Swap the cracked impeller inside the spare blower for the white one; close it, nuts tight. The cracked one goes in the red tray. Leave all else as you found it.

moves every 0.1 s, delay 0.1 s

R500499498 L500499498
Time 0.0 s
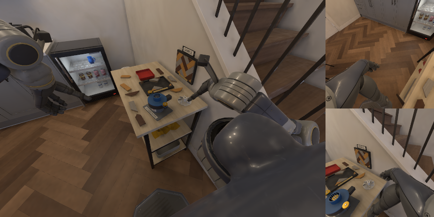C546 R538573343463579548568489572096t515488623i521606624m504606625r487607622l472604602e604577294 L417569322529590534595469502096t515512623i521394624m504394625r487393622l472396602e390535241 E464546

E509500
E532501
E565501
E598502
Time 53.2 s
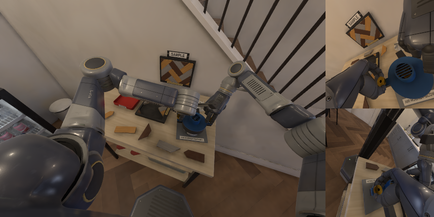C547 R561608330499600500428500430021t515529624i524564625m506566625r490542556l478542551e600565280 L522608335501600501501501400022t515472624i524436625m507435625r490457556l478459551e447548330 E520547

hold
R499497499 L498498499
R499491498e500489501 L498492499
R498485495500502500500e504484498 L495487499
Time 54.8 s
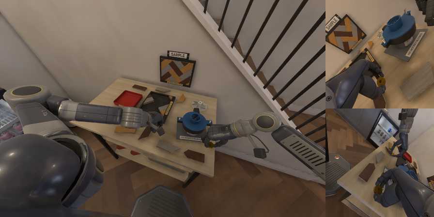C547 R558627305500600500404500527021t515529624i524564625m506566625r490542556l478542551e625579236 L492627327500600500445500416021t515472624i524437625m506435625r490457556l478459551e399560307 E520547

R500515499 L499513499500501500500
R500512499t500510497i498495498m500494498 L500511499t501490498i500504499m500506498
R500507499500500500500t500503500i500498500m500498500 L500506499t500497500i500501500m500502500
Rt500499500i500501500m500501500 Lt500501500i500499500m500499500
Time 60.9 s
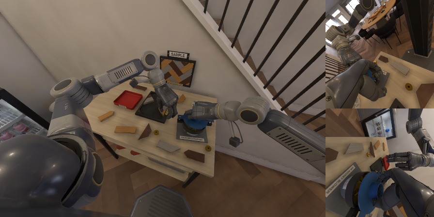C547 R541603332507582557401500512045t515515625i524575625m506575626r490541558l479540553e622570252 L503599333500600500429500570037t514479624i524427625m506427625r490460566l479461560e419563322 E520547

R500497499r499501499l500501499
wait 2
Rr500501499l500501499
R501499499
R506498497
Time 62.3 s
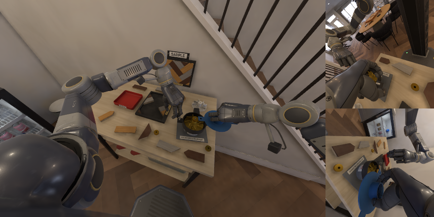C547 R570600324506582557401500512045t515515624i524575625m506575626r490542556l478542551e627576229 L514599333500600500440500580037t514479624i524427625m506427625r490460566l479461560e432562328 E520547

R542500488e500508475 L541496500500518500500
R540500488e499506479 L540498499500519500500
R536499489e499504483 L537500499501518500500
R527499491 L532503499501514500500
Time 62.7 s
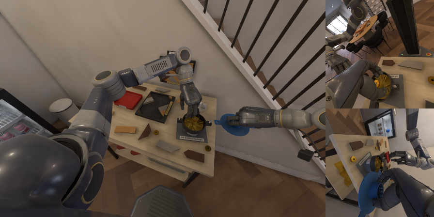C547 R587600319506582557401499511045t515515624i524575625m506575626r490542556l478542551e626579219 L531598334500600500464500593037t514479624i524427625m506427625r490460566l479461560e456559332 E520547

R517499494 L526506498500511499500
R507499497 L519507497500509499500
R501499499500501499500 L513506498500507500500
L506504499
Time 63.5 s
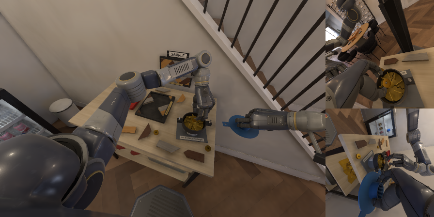C547 R592600318507582557401500512045t515515624i524575625m506575626r490542556l478542551e626579217 L541601333500600500478500598037t514479624i524427625m506427625r490460566l479461560e471560330 E520547

hold
R498499500 L498499499
hold
R498499500
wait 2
L499504499
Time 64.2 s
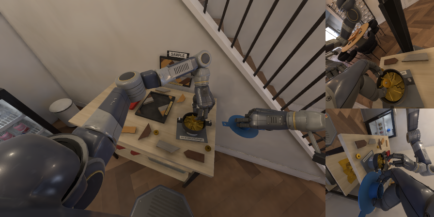C547 R592600318507582557401500512045t515515624i524575625m506575626r490542556l478542551e626579217 L541601333500600500478500598037t514479624i524427625m506427625r490460566l479461560e470560330 E520547

L499509499
L498513499
L498515500t501496501i500503501m500505500e500505500
L499514500t501495501
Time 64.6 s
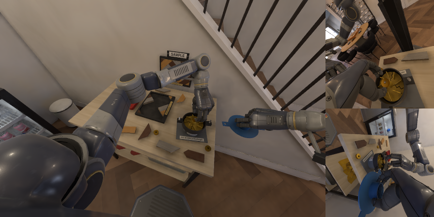C547 R592600318507582557401500512045t515515624i524575625m506575626r490542556l478542551e626579217 L541606333500600500478500598037t514479624i524427625m506427625r490460566l479461560e470562330 E520547

L499511499t500495500i500505500m500505500
Lt500494500i500507500m500505500
L498502499t500494500i500506500m500505500
Lt500499500i500506500m500501500
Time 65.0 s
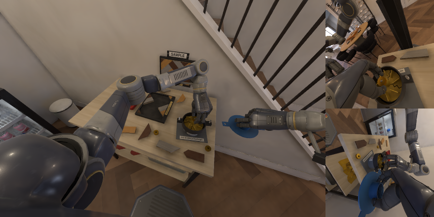C547 R592600318507582557401500512045t515515624i524575625m506575626r490542556l478542551e626579217 L541610333500600500478500598024t515473625i524434626m506433626r490460566l479461560e470564330 E520547

L499500500500497500500t501494498i499503499m500503499
L499500500501482500500t501487496i498505498m500506497r500500497l500500497
L498500500501465499500t502484495i498506497m500508497e462505506
L498499500500454499500t501487497m500506498r500500497
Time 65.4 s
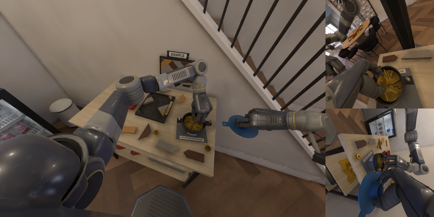C547 R592600318507582557401500512045t515515624i524575625m506575626r490542556l478542551e626579217 L541610333499600500467499595022t515472624i524434626m506434625r490460565l479461559e466565331 E520547

L498499500500448499500t501486496i499508498m500507498r500500497l501499498e447500500
L499499499500445499500t502485496i499509498m500508497l501499498
L499499499500447499500t502484495r500500497l501499498e460477496
L499499500500453499500r500500497l500500498e473464495
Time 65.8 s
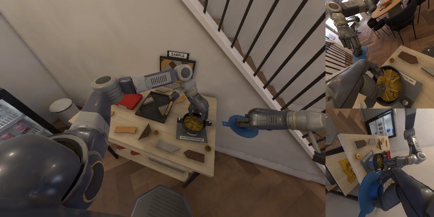C547 R592600318507582557401500512045t515515624i524575625m506575626r490542556l478542551e626580217 L541610333500600501412499547021t515471624i525435625m507434625r490460561l479460555e445564331 E520547

L499499500499460499500m499508497l500500498
L500499499499463499500r500499497l500500498
L500499500500464500500e506461495
L499499499500465500500e512473497
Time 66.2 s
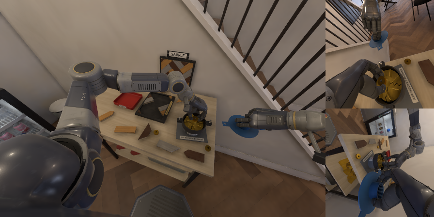C547 R592600318507582557401500512045t515515624i524575625m506575626r490542556l478542551e626579217 L541610333500600500402500479021t515471624i525435625m506435625r490459557l479460552e438544328 E520547

L500499499500465500500r499499499l500499499e513496502
L500499500500462500500e520506505
L499499500500457499500
L500499500500453499500r500498499e541494502
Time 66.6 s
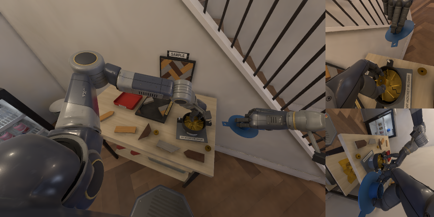C547 R592600318507582557401500512045t515515624i524575625m506575626r490542556l478542551e626579217 L541610333500600500422500437021t515471624i525435625m506435625r490458556l478459551e443543329 E520547

L500499501500448500500
L500499501500445500500e556498496
L499499501500444500500
L499499500500445500500e550507491
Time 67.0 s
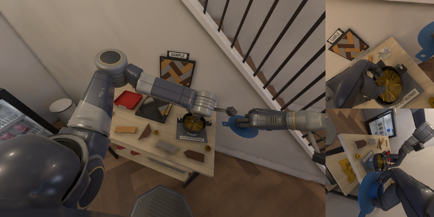C547 R592600318507582557401500512045t515515624i524575625m506575626r490542556l478542551e626579217 L541610333501600500497500400021t514472624i525436625m506436625r490457556l478458551e469543328 E520547

L499499500500450500500e543501488
L498499500500460500500t502488497i499505498m500504498e534492486
L498499500500479500500t501497500i500501500m500501500
L499499500499500500500t500501500i500499500m500499500
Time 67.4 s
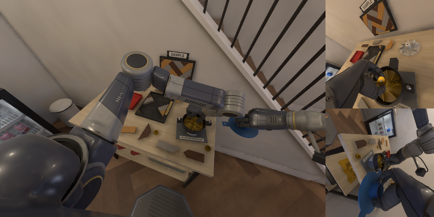C547 R592600318507582557401500512045t515515624i524575625m506575626r490542556l478542551e626579217 L541610333500600501558501419021t514472624i525436625m505435625r490457556l478458551e482541324 E520547

L498499500499521500500t501502500i500498500m500498500e486492503
L499499500500537500500t501503500i500496500m500497500
L499500499500548500500m500497500e462488508
L498500499500554500500t499501500
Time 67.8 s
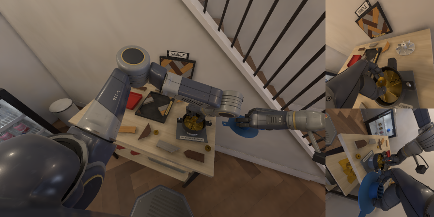C547 R592600318507582557401500512045t515515624i524575625m506575626r490542556l478542551e626579217 L541609333500600501533500406027t515476625i525433625m505433625r490457556l478458551e476538325 E520547

L498500499500556500500e446496507
L498500499499555500500i500499500r500501502l500501502
L499499499499552500500t501500500i499499500r500502504e450506502
L499500498500549500500m501499500r500504505l500502505e459504499
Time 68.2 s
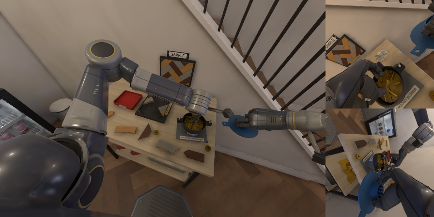C547 R592600318507582557401500512045t515515624i524575625m506575626r490542556l478542551e626579217 L541610333499600500446500416031t514477625i525431625m505431625r490457557l478459552e450537328 E520547

L499499499500544499500r500501505l500501503e469506498
L500499500499538499500r500500504
L500498500499535498500r500499503l501500502
L500499500500535499500r500500502
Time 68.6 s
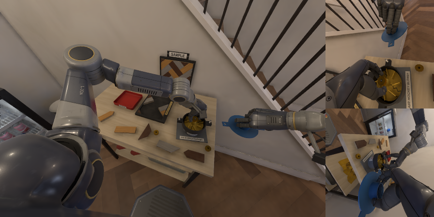C547 R592600318507582557401500512045t515515624i524575625m506575626r490542556l478542551e626580217 L541610333499600500407499464031t515477625i524430625m506430625r490459563l478460556e439543328 E520547

L499499500500535499500r500500502e495550506
Ri498488498m501489497r500501500e500502502 L499499499500536500500l500500502e505561506
L499500500501541500500r500500502e520560504
L499501500501548500500
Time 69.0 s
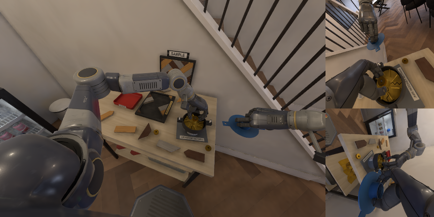C547 R592599318507582557401500512045t515515624i523575625m507575626r490543556l478542551e626579217 L541609333500600500401500517031t515477625i524430625m506430625r490459565l479461558e441566330 E520547

L499501499500552500500
L499499499500555500500
L499499498501553500500t500494500i500505500m500505500
L499499499501547500500e552487497
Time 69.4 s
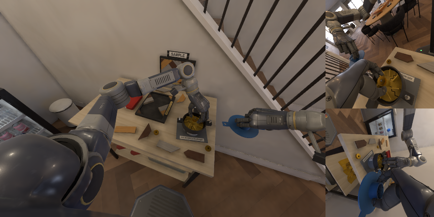C547 R592600318507582557401500512045t515515624i523575625m507575625r490543556l478542551e626580217 L541609333501600499442501582031t515476625i524430625m506430625r490459566l478461559e461570331 E520547

L499499499501534500500t500494500i500506500m500505500
L499499499501516500500t500500499i500506500
Lt499494498i499502499m500502499r500500499
Lt500486496i499503498m500504498r500500497l501500498
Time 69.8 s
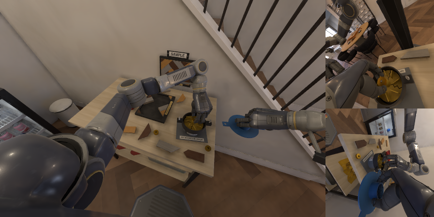C547 R592600318507582557401500512045t515515624i523575625m507575625r490543556l478542551e626580217 L541609333501600499479501598024t516474625i524436626m506435626r490459566l478461559e470567330 E520547

Lt500480494i499506497m500506497
Li499508498m500507497r500500497l501500497
Lt500483495r500500497
Lt500484496r500500497l500500498
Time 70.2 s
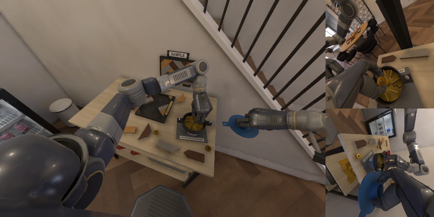C547 R592600318507582557401500512045t515515624i523575625m507575625r490543556l478542551e626580217 L541609333500600500479500598021t516472624i524436625m507435625r490459563l479461556e470567330 E520547

L499499499500497500500i499507498r500500497l500500498
L499499500500482500500t500485496i499506498r500500497l500499498
L499499500501465500500m499506498l500499498e465507505
L499499500501453500500r500499497l500499498
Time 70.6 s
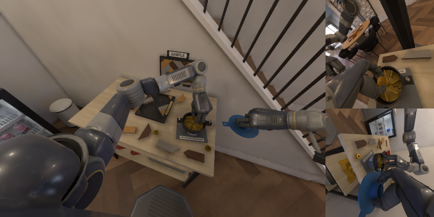C547 R592600318507582557401500512045t515515624i523575625m507575625r490543556l478542551e626580217 L541609333500600500461500592021t516472624i524436625m507435625r490459559l479460554e462569331 E520547

L499499500500447499500l500499498e448506500
L499499500500447499500
L499499500500449499500r499499499l500499499e462491497
L500499500500453499500
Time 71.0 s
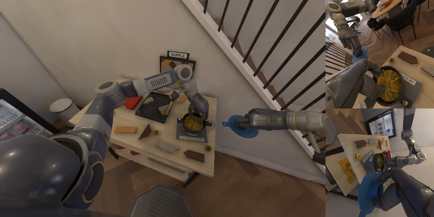C547 R592600318507582557401500512045t515515624i523575625m507575625r490543556l478542551e626580217 L541610333500600501412499548021t515471624i524435625m506434625r490459557l478459552e446570330 E520547

L500499500499457499500
L500499500499459499500
Rt502523496m499489497e500499501 L500499500500459500500e501482501
L500499500500459500500
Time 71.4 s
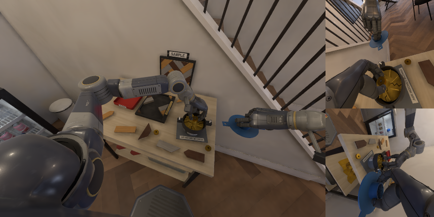C547 R592599318507582557401500512045t515515624i523575625m507575625r490543556l478542551e626580217 L541609333500600500403500476021t515471624i524436625m506435625r490458556l478458551e438560330 E520547

L500499500500457500500
L499499501500454500500
L499499501500451500500e539488504
L499499501500448500500
